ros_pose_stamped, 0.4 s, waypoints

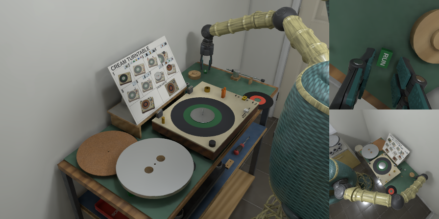R 871 -635 62, 0 0 -100, 88 48 0, 36. Base. Camera 0 925 1042, 49 -63 -60, -80 -61 -1
pose: {position: {x: 0.8707, y: -0.6354, z: 0.0624}, orientation: {x: 0.508, y: 0.861, z: 0.000, w: 0.001}}
gripper: {position: 0.0360}
base: {forward: 0.0000, left: 0.0000, turn_left: 0.000}

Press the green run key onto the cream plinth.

pose: {position: {x: 0.8706, y: -0.6357, z: 0.0306}, orientation: {x: 0.518, y: 0.855, z: 0.001, w: 0.000}}
base: {forward: 0.0001, left: 0.0000, turn_left: 0.000}
